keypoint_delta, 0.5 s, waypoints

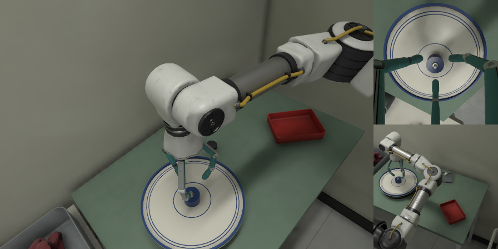R -50 541 330, 0 100 1, 76 0 -65, 59, tips 0 -36 200, 31 18 200, -32 18 199. Base. Camera 667, -8 71 70, 99 11 0

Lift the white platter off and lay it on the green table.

R497547489503501495496501501t500500500i500500500m500500500 B500500500
